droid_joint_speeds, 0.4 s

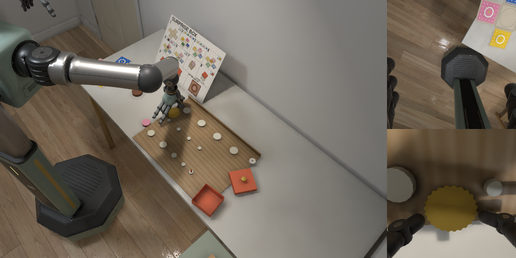R joints 83 74 -116 91 -57 -2 -50, 424 -517 29, 0 0 -100, -91 41 0, 61, tips 0 -40 138, 23 99 132, 0 39 139, -23 103 129. L joints 131 39 -108 118 -84 32 -105, 449 182 396, 0 0 -100, 0 -100 0, 126, tips 0 76 145, 23 -74 147, 0 -74 147, -23 -74 147. Torso joints 807. Base. Camera -424 -1011 1252, 53 23 -82, 42 -91 1

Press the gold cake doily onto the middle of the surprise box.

[-0.09, -0.06, -0.02, -0.08, 0.11, 0.01, -0.01, 0.51, 0.000, 0.000, 0.000, 0.000, 0.000, 0.000, 0.000, 0.000, 0.000, 0.000, 0.000, 0.000, 0.00, -0.01, 0.00, -0.01, 0.00, 0.00, 0.00, 0.00, 0.000, 0.000, 0.000, 0.000, 0.000, 0.000, 0.000, 0.000, 0.000, 0.000, 0.000, 0.000, 0.000, 0.000, 0.000, 0.000]
